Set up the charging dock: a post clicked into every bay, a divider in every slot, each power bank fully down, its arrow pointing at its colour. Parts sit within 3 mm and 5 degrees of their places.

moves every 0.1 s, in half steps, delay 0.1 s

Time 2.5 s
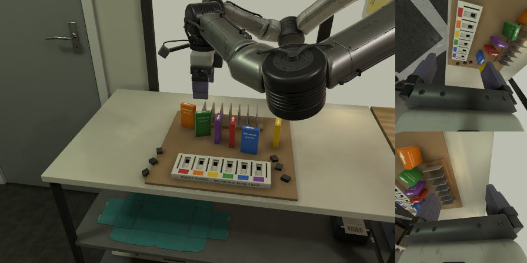C533 R513615564500600500517500599094e589597573 L504598452500600500517500599094e541561379

hold
R500496500 L500496500
R500486500e500486500 L500486500e500486500
R500472500e500472500 L500472500e500472500
R498458500e500460500 L498458500e500460500
R500450500e498456502 L500450500e498454500
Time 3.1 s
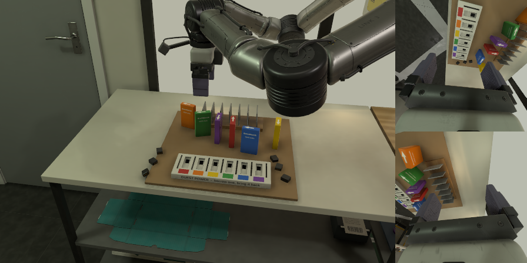C533 R514612564500600500517500599094e589594573 L504595452500600500517500599094e541558379

R500448500e498454502 L500448500e498454500
R500454500e500456500 L500454500e500456500
R500458500e500456498 L500460500e500458500
R500456500e500456500 L500456500e500456500
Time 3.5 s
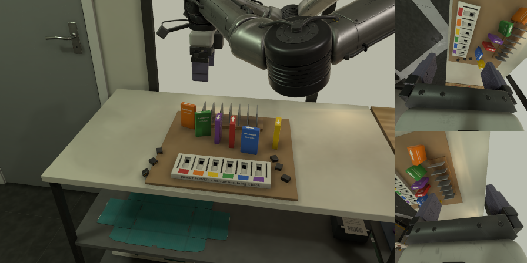C533 R513602564500600500517500599094e589585573 L504585452500600500517500599094e541548379

R500458500e500458500 L500458500e500458500
R500460500e500458500 L500458500e500458500
R502458500e500458500 L502458500e500456500
R500458500e500456500 L500456500e500456500
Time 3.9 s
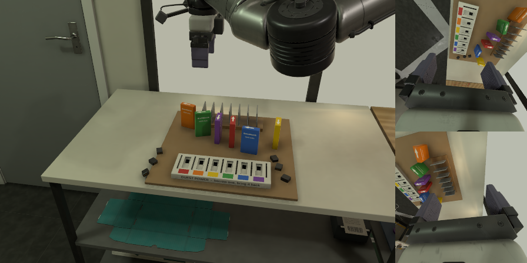C533 R513593564500600500517500599094e589576573 L504576452500600500517500599094e541540379

R500458500e500456500 L500458500e500458500
R500456500e500456500 L500458500e500458500
R500456500e500456500 L500458500e500456500
R500464500e502458498 L500462500e500458500
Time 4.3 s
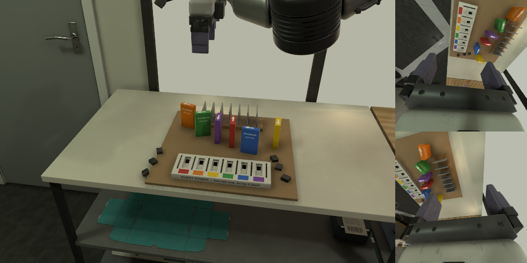C533 R513584564500600500517500599094e589567573 L504567452500600500517500599094e541531379

R500476500e504466499 L500476500e502468500
hold
hold
hold
